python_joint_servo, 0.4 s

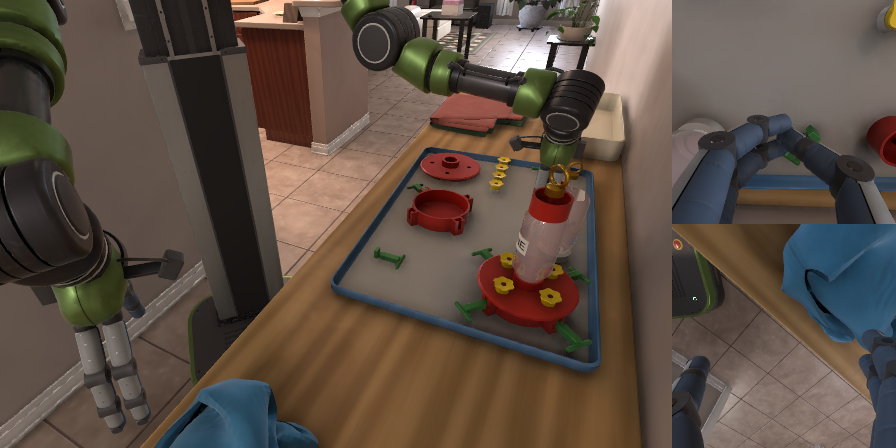R joints -7 58 17 5 -115 7, 667 -143 146, 0 0 -100, 100 0 0, 126, tips 0 -75 146, 12 74 147, -12 74 147. L joints 36 30 54 -40 -89 -82, 489 602 61, -1 1 -100, -66 75 1, 0, tips 0 3 143, 12 -3 145, -12 -2 145. Torso joints 770. Base. Camera 1016 -7 510, -78 25 -57, 33 94 -5
right.servo_j([-0.116, 1.016, 0.290, 0.081, -2.000, 0.124])
right.gripper.move(0.126)
right.move_thumb(0.000, -0.075, 0.146)
right.move_index(0.012, 0.074, 0.147)
right.move_middle(-0.012, 0.074, 0.147)
left.servo_j([0.622, 0.525, 0.951, -0.703, -1.560, -1.436])
left.gripper.move(0.000)
left.move_thumb(0.000, 0.003, 0.143)
left.move_index(0.012, -0.003, 0.145)
left.move_middle(-0.012, -0.002, 0.145)
torso.move(0.770)
base.move(0.000, 0.000, 0.000)

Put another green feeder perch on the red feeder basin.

right.servo_j([-0.116, 1.015, 0.294, 0.081, -2.002, 0.124])
left.servo_j([0.663, 0.498, 1.024, -0.677, -1.298, -1.818])
left.gripper.move(0.026)
left.move_thumb(0.000, 0.022, 0.145)
left.move_index(0.012, -0.021, 0.146)
left.move_middle(-0.012, -0.021, 0.147)
